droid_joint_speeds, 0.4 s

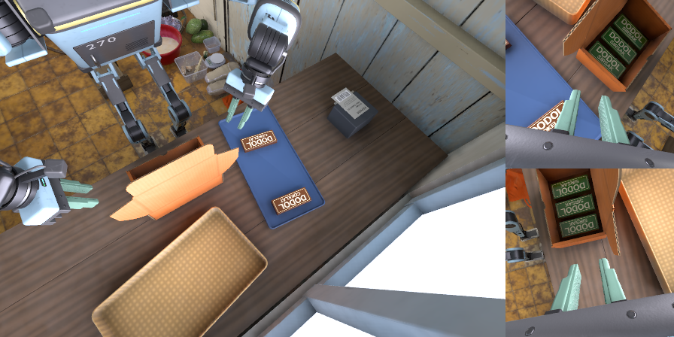R joints 141 35 -91 62 -63 93 -60, 640 -232 234, -1 37 -93, 100 0 -1, 26. L joints 131 40 -82 85 108 -78 -14, 613 152 192, 12 -46 -88, -87 -47 13, 26. Torso joints 277. Base. Camera 946 -54 764, -30 27 -91, 55 84 7

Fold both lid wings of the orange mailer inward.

[-0.04, -0.25, 0.00, -0.43, -0.02, 0.06, -0.18, 0.76, -0.14, -0.24, 0.18, -0.64, 0.21, -0.11, -1.06, 0.76, 0.001, 0.000, 0.000, 0.000]
